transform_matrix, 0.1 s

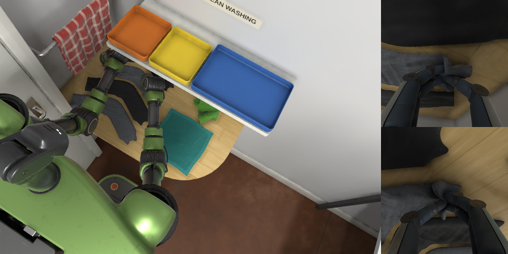R 609 141 23, 6 0 -100, -49 -87 -3, 0, tips 0 -5 141, 12 6 144, -12 7 144. L 625 381 22, 18 8 -98, -30 95 2, 0, tips 0 5 140, 12 -6 143, -12 -6 143. Base. Camera 67 -257 1284, 36 9 -93, 50 -86 11
right matrix: 0.867 -0.495 0.061 0.609 -0.496 -0.868 0.001 0.141 0.053 -0.031 -0.998 0.023; gripper: 0.000; thumb: 0.000 -0.005 0.141; index: 0.012 0.006 0.144; middle: -0.012 0.007 0.144
left matrix: -0.936 -0.304 0.177 0.625 -0.294 0.953 0.081 0.381 -0.193 0.024 -0.981 0.022; gripper: 0.000; thumb: 0.000 0.005 0.140; index: 0.012 -0.006 0.143; middle: -0.012 -0.006 0.143
base: 0.000 0.000 0.000

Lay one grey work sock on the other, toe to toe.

right matrix: 0.861 -0.491 0.134 0.597 -0.496 -0.868 -0.001 0.140 0.117 -0.066 -0.991 0.038; thumb: 0.000 0.014 0.129; index: 0.012 -0.011 0.136; middle: -0.012 -0.011 0.135
left matrix: -0.928 -0.282 0.245 0.613 -0.251 0.956 0.149 0.380 -0.276 0.077 -0.958 0.037; thumb: 0.000 -0.014 0.129; index: 0.012 0.009 0.136; middle: -0.012 0.010 0.135
